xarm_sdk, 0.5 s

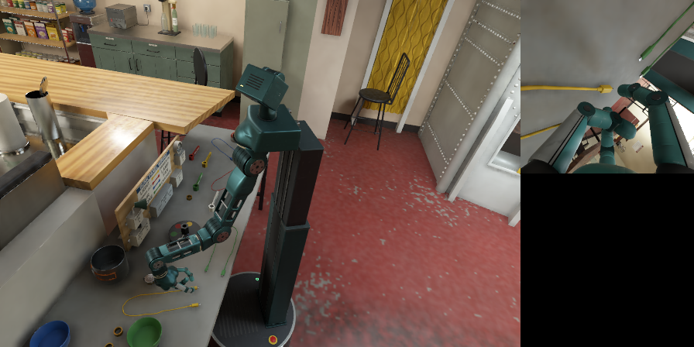R 339 126 32, -71 1 -71, -71 1 71, 39, tips 0 29 106, 24 14 153, -24 14 153. Base. Camera 322 937 1269, -23 -76 -61, -97 23 8
arm.set_servo_cartesian([338.6, 126.4, 32.2, 134.9, -0.3, -90.8])
arm.set_gripper_position(226)
arm.move_thumb(0.0, 29.4, 106.3)
arm.move_index(23.5, 13.6, 152.7)
arm.move_middle(-23.6, 13.6, 152.7)
base.move(0.0, 0.0, 0.0)

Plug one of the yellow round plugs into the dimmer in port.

arm.set_servo_cartesian([336.1, 126.3, 27.3, 135.1, -0.2, -90.9])
arm.set_gripper_position(224)
arm.move_thumb(0.0, 29.3, 106.0)
arm.move_index(22.9, 12.9, 152.1)
arm.move_middle(-22.9, 12.9, 152.1)
